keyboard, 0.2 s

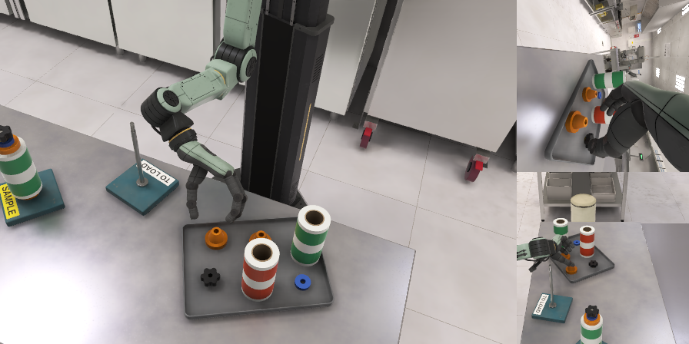R -45 825 628, 0 73 -68, 99 -9 -10, 66, tips 20 14 149, 27 99 150, 5 99 150, -16 99 145. Camera 917, 5 73 68, 100 -7 0

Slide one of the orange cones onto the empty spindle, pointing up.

> d3 f8 s6 q1 j1
